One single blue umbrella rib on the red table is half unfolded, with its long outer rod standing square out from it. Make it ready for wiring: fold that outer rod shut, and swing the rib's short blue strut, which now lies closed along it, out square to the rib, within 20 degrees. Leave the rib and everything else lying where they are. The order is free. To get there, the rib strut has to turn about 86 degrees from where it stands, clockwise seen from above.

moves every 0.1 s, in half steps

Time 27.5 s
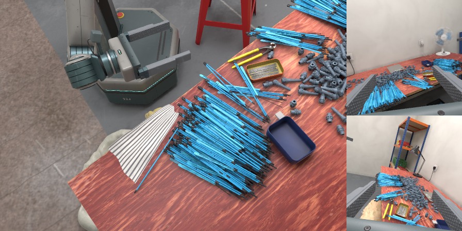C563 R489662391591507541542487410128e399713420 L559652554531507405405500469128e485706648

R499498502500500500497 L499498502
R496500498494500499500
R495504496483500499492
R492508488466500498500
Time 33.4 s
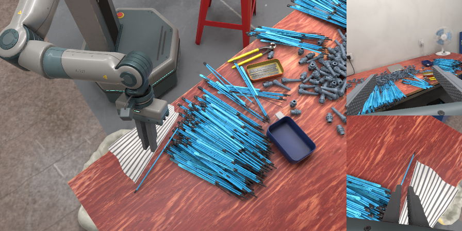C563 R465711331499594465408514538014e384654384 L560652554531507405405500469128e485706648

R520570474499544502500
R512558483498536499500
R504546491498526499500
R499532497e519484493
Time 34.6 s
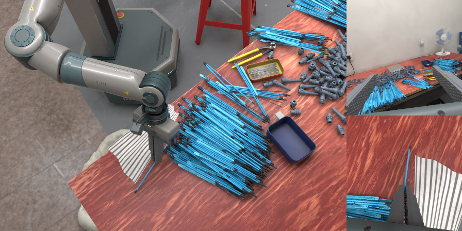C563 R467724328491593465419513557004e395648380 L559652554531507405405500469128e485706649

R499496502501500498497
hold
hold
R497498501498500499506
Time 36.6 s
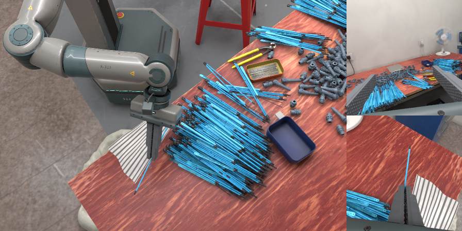C563 R466711326483583446407504536003e395647380 L559652554531507405405500469128e485706648

R542508504516458503500
R547508503513456501500
R549506502508454501500
R549504502506454501500
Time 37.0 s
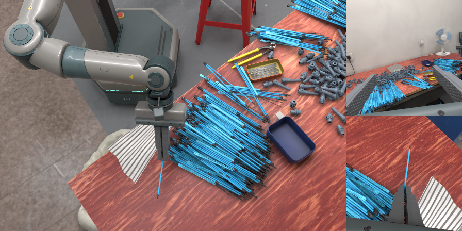C563 R475713326497587451400500507003e395646380 L559652554531507405405500469128e485706649

R550504505506454501500
R550504507508454501500
R551504510509454500500
R549504513509454500500
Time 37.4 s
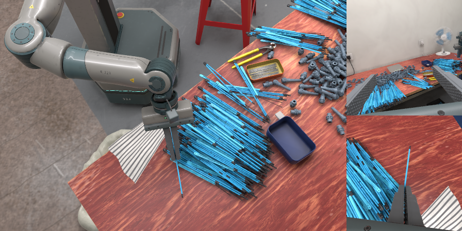C563 R483714326507589455401499483003e396645380 L559652554531507405405500469128e485706648

R547504517507454499500
R546504520506454501500
R544506524507454499500
R545506527509454500500
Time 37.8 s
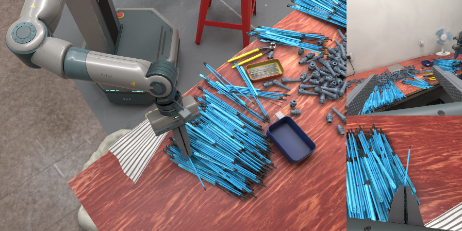C563 R491715329518591463410500457003e398644379 L559652554531507405405500469128e485706648

R542504530510454498500
R541502531512454497500e518482495
R536502536514456493500
R536500538515458491500
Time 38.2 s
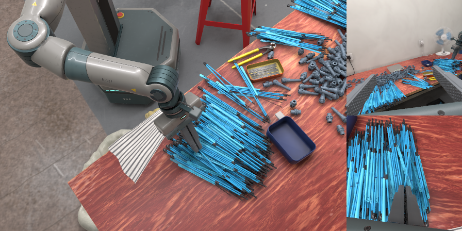C563 R499717335529593477427507432003e400642379 L559652554531507405405500469128e485706649

R531494538514464482500
R526490534515472476500
R517494525517482472500
R509500515518492475500
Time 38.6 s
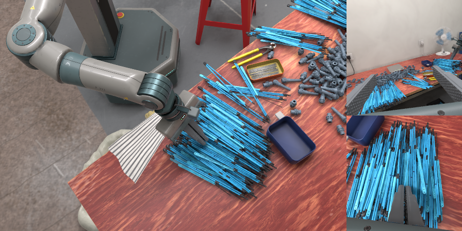C563 R504716340544589491440522423003e397646380 L559652554531507405405500469128e485706648

R503506508515498481500
R500506504513500486510
R499504502508500493506e497504501
hold
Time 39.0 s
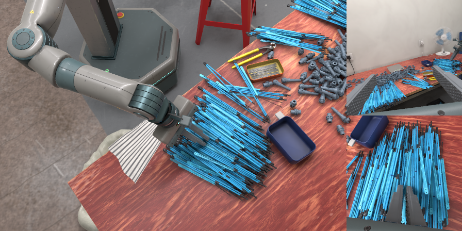C563 R504718340551586498443532425008e394651381 L559652554531507405405500469128e485706649

hold
R499494502
R498484504497500503500
R498470505492498507538
